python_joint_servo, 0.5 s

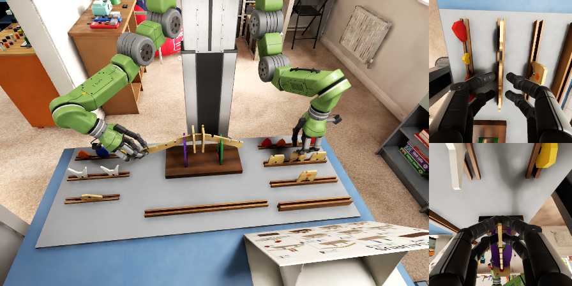R joints 34 -6 71 20 163 137 -82, 456 -290 85, 0 65 -76, -100 0 0, 0, tips 18 -5 145, 18 4 145, -18 7 146, -18 -8 146. L joints 11 3 30 83 68 -158 -122, 497 277 110, 0 1 -100, 100 0 0, 18, tips 19 17 146, 18 -17 146, -18 -17 147, -18 17 146. Torso joints 760. Base. Camera 987 -115 698, -67 10 -74, 11 99 4
right.servo_j([0.599, -0.101, 1.239, 0.346, 2.838, 2.383, -1.432])
right.gripper.move(0.000)
right.move_thumb(0.018, -0.005, 0.145)
right.move_index(0.018, 0.004, 0.145)
right.move_middle(-0.018, 0.007, 0.146)
right.move_ring(-0.018, -0.008, 0.146)
left.servo_j([0.188, 0.057, 0.529, 1.449, 1.192, -2.754, -2.135])
left.gripper.move(0.018)
left.move_thumb(0.019, 0.017, 0.146)
left.move_index(0.018, -0.017, 0.146)
left.move_middle(-0.018, -0.017, 0.147)
left.move_ring(-0.018, 0.017, 0.146)
torso.move(0.760)
base.move(0.000, 0.000, 0.000)

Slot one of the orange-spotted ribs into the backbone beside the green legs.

right.servo_j([0.599, -0.102, 1.240, 0.347, 2.839, 2.382, -1.431])
right.move_thumb(0.018, 0.019, 0.131)
right.move_index(0.018, -0.029, 0.121)
right.move_middle(-0.018, -0.030, 0.120)
right.move_ring(-0.018, 0.027, 0.122)
left.servo_j([0.188, 0.084, 0.437, 1.474, 1.116, -2.661, -2.214])
left.gripper.move(0.016)
left.move_thumb(0.019, 0.015, 0.146)
left.move_index(0.018, -0.015, 0.146)
left.move_middle(-0.018, -0.013, 0.146)
left.move_ring(-0.018, 0.015, 0.146)
